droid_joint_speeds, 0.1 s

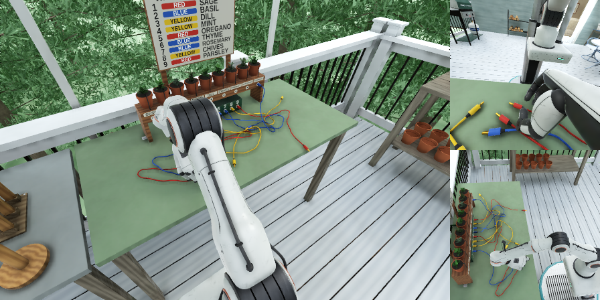R joints 5 47 79 -53 120 163, 533 -145 22, -13 -42 -90, -95 30 0, 10, tips 24 44 154, 25 89 157, 9 61 105, -14 57 94, -30 56 85. Torso joints 471. Base. Head -33 44. Camera 12 112 721, 60 -39 -69, -54 -84 0

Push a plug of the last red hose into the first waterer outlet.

[0.03, 0.11, -0.01, 0.01, -0.11, 0.05, 0.93, 0.000, 0.000, 0.000, 0.000, 0.000, 0.000, 0.000, 0.000, 0.000, 0.000, 0.000, 0.000, 0.000, 0.000, 0.000, 0.000, 0.000, 0.000, 0.00, 0.00, 0.00]
